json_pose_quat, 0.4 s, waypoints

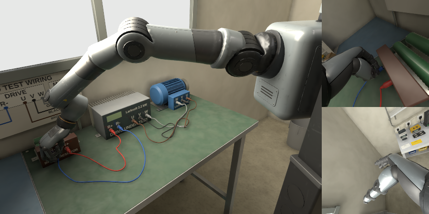R 450 -306 566, 76 52 -39, 42 -85 -32, 96, tips 17 -13 122, 29 106 123, 6 107 125, -18 107 121. L 198 836 54, 8 4 -100, 53 -85 1, 0, tips 17 -42 122, 25 -58 124, 6 -55 123, -13 -41 60. Base. Camera -474 518 566, 88 -11 -46, -14 -99 -3
{"right": {"position": [0.450, -0.306, 0.566], "rotation": [0.253, -0.827, -0.105, -0.491], "gripper": 0.096, "thumb": [0.017, -0.013, 0.122], "index": [0.029, 0.106, 0.123], "middle": [0.006, 0.107, 0.125], "ring": [-0.018, 0.107, 0.121]}, "left": {"position": [0.198, 0.836, 0.054], "rotation": [0.007, -0.960, -0.278, -0.044], "gripper": 0.000, "thumb": [0.017, -0.042, 0.122], "index": [0.025, -0.058, 0.124], "middle": [0.006, -0.055, 0.123], "ring": [-0.013, -0.041, 0.060]}, "base": [0.000, 0.000, 0.000]}

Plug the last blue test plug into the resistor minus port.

{"right": {"position": [0.451, -0.306, 0.566]}, "left": {"position": [0.184, 0.827, 0.058], "rotation": [0.007, -0.960, -0.278, -0.045], "gripper": 0.006, "thumb": [0.018, -0.038, 0.121], "index": [0.025, -0.061, 0.124], "middle": [0.006, -0.060, 0.123], "ring": [-0.013, -0.042, 0.057]}, "base": [0.000, 0.000, -0.001]}
